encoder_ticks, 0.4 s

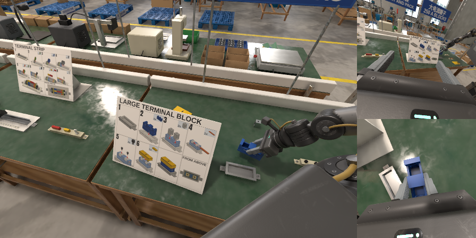R joints 46 98 -95 118 -13 -5 -111, 336 -514 897, 47 25 -85, 47 -88 0, 36. L joints -17 61 41 112 -59 46 -121, 408 409 1172, 43 -90 -10, -90 -44 4, 110. Torso joints 809. Head -29 46. Camera 121 -39 1506, 61 -33 -72, -48 -88 0
2576,3166,972,3387,1901,1993,786,36,1858,2738,2510,3323,1376,2567,673,110,809,1722,2569

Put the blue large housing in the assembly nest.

2518,3202,922,3443,1941,2060,577,24,1860,2738,2508,3324,1376,2565,674,110,809,1724,2568
